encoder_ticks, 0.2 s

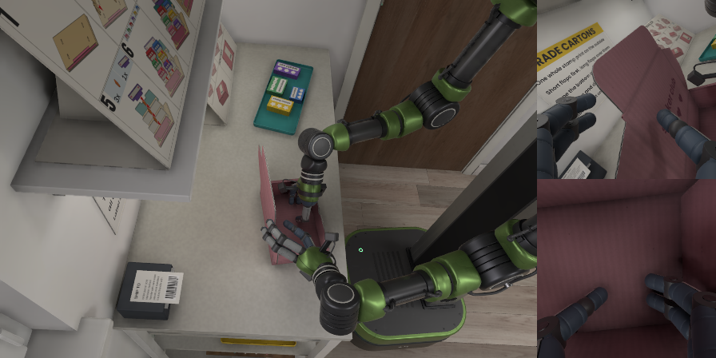R joints -15 7 83 37 -76 94, 516 -40 821, 14 -2 -99, 6 -100 3, 40, tips 0 -29 145, 12 28 146, -12 28 147. L joints 12 10 86 61 -101 -31, 601 111 1016, 60 -80 -8, -63 -40 -66, 65, tips 0 41 145, 12 -40 146, -12 -40 147. Torso joints 709. Base. Camera 711 508 1823, -10 -55 -83, -99 8 7
1873,2127,2988,2472,1181,3118,40,0,-29,145,12,28,146,-12,28,147,2190,2156,3023,2743,903,1694,65,0,41,145,12,-40,146,-12,-40,147,709,0,0,2048

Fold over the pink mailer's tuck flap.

1875,2126,2962,2480,1200,3095,52,0,-37,148,12,27,146,-12,38,150,2146,2169,3016,2709,948,1663,65,0,41,145,12,-40,147,-12,-40,147,708,0,0,2048
